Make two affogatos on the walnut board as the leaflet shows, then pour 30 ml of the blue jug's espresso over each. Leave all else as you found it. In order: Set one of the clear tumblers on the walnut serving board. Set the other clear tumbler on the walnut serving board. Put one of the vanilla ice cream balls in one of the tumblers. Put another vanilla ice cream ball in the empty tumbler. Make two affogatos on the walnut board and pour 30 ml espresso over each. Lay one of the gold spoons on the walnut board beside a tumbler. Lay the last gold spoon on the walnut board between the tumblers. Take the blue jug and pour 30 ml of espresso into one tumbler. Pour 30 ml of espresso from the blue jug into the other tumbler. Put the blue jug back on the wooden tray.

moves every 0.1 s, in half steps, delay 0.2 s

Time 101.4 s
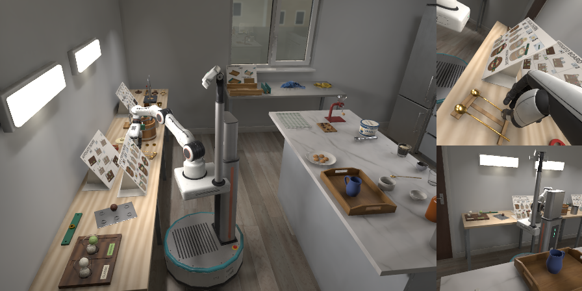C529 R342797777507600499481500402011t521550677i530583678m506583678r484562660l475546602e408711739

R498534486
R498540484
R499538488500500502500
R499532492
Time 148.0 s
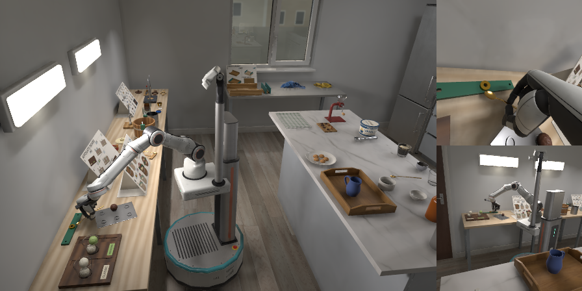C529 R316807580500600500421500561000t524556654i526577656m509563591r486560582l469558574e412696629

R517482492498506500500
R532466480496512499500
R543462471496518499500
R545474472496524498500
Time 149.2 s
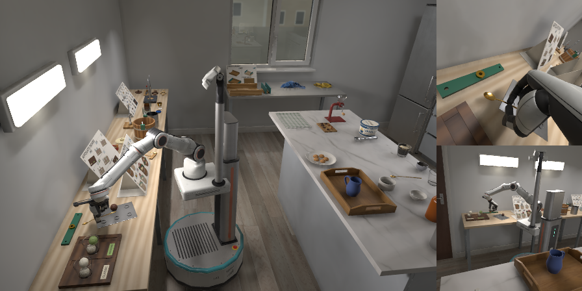C529 R336800567501599488453510588000t524555654i527577657m509563591r486560582l469558574e417697623

R548502468494526497500
R553504459494524497500
R553504457494524497500
R553504457494522497500
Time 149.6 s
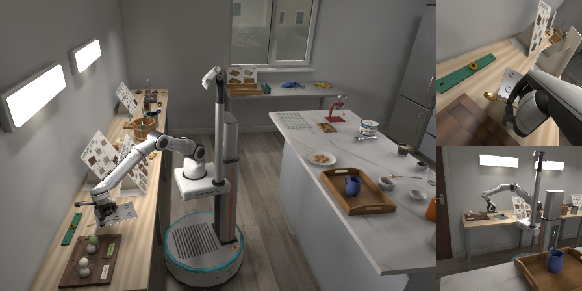C529 R346801560499599483472516595000t524555654i527577657m509563591r486560582l469558574e419699620

R546506460494518497500
R542508463494516497500
R531512470496512497500
R523510475496508499500
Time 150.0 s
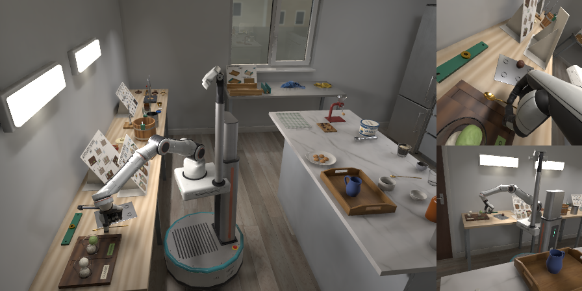C529 R357802550498598479488520597000t524555655i527577657m509563591r486560582l469558574e421703615

R514514482
R504512487
R501508496
R500500500
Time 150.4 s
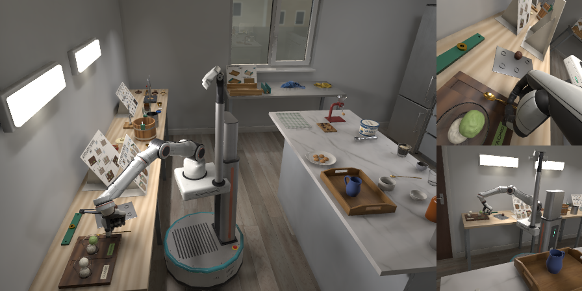C529 R361805544497597478493522597000t524555655i527577657m509563591r486560582l469558574e422707612

R500496502498500500500
hold
hold
R498504496
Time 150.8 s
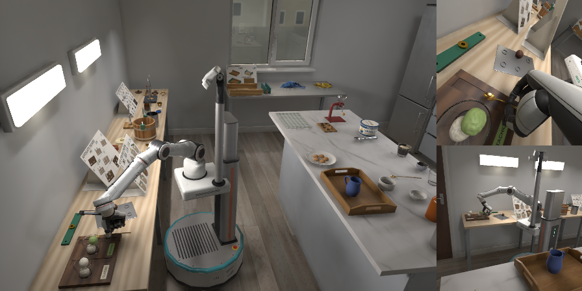C529 R361806544497597477493523597000t524555655i527577657m509563591r486560582l469558574e422709611

R493512491500502500500
R493516491
R495514495
R500510498
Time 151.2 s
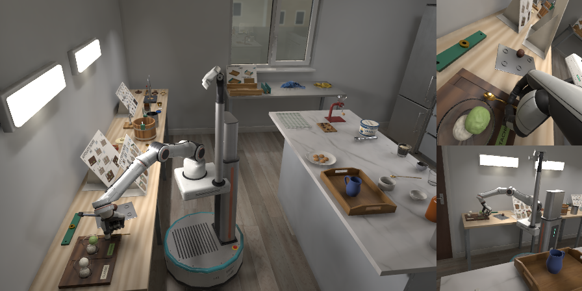C529 R360808542497597477494522597000t524555655i527577657m509563591r486560582l469558574e421711610

R500506502
R500502502
hold
hold
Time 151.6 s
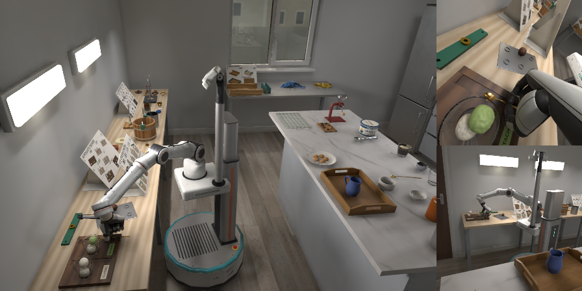C529 R359811541497597477494522597000t524555655i527577657m509563591r486560582l469558574e421714609

R502498504t500502499i500497498
Rt500501500i500499500
Rt500499500i500501500
Rt500499500
Rt500498500i500502500
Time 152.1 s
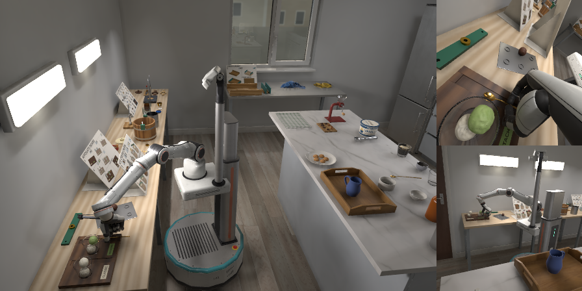C529 R359811541497597477494523597000t524555655i526577657m509563591r486560582l469558574e421714609

Rt500498500i500503500
Rt501496500i500504500
Rt500497500i499504500
Ri499504500
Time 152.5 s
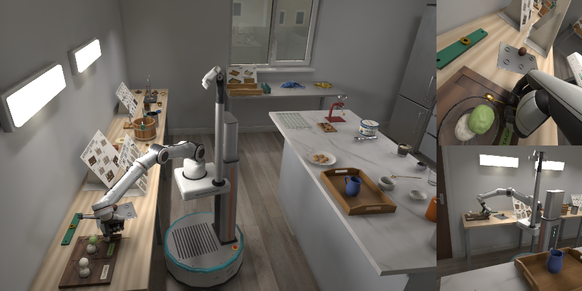C529 R359811541497597477494523597000t524552655i527580657m509563591r486560582l469558574e421714609

hold
Ri500504501
hold
hold
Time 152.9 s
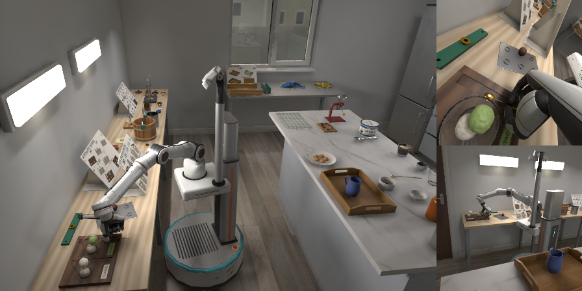C529 R359811541497597477494523597001t524550655i526582656m509563591r486560582l469558574e421714609

Rr501500500l499500500
hold
hold
Ri499502502r499500500l501500500
